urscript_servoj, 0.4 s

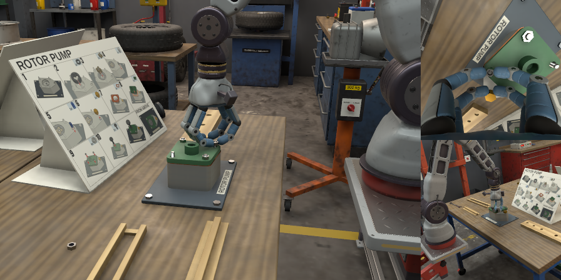R joints 2 17 130 0 33 -41, 706 -12 77, 1 0 -100, 77 64 0, 10, tips 18 -14 131, 18 12 131, -18 11 130, -18 -11 130. Torso joints 344. Base. Camera 554 849 405, 16 -92 -34, -98 -18 1
servoj([0.0268, 0.2897, 2.2672, -0.0056, 0.5775, -0.7182])
rq_move(234)
set_thumb([0.018, -0.014, 0.131])
set_index([0.018, 0.012, 0.131])
set_middle([-0.018, 0.011, 0.130])
set_ring([-0.018, -0.011, 0.130])
set_torso([0.344])
set_base([0.000, 0.000, 0.0000])

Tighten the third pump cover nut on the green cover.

servoj([0.0389, 0.2646, 2.3133, 0.0048, 0.5551, 0.2346])
rq_move(255)
set_thumb([0.018, 0.003, 0.120])
set_index([0.018, -0.010, 0.115])
set_middle([-0.018, -0.009, 0.116])
set_ring([-0.018, 0.008, 0.116])
